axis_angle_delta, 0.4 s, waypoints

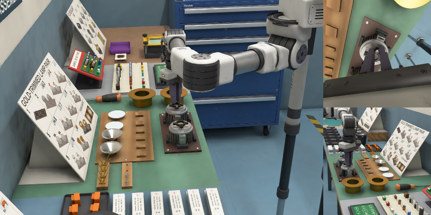R 563 -174 89, 0 0 -100, -83 -56 0, 14. Base. Camera 766 1242 741, -10 -90 -43, -99 12 -2

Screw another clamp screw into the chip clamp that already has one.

position: 0.0 0.0 0.0; rotation: 0.00 0.00 1.00 52.3
base: -0.1 0.0 0.0
